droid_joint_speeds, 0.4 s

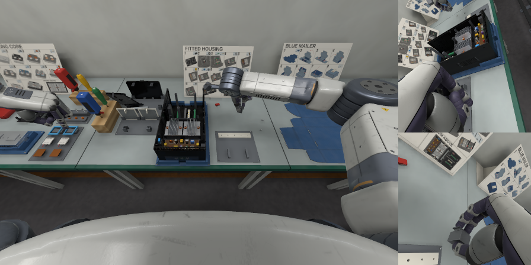R joints 86 32 -94 99 47 -101 84, 589 -191 167, -11 -30 -95, 91 -42 3, 19, tips 15 29 124, 24 62 125, 6 63 125, -10 42 56, -22 41 51. L joints 58 98 -51 105 129 -77 -63, 391 429 276, 0 0 -100, -35 94 -1, 0, tips 21 -44 80, 17 -48 125, 6 -43 74, -10 -40 66, -22 -38 60. Torso joints 678. Base. Head 0 54. Camera 123 0 613, 58 0 -81, 0 -100 0

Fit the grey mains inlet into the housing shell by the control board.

[0.25, -0.40, -0.27, -0.13, 0.65, -0.40, 0.93, 0.96, 0.000, 0.000, 0.000, 0.000, 0.000, 0.000, 0.000, 0.000, 0.000, 0.000, 0.000, 0.000, 0.000, 0.000, 0.000, 0.03, 0.00, -0.03, 0.00, -0.01, 0.00, 0.00, 1.00, 0.000, 0.000, 0.000, 0.000, 0.000, 0.000, 0.000, 0.000, 0.000, 0.000, 0.000, 0.000, 0.000, 0.000, 0.000, 0.001, 0.000, 0.000, 0.000, 0.00, 0.00]
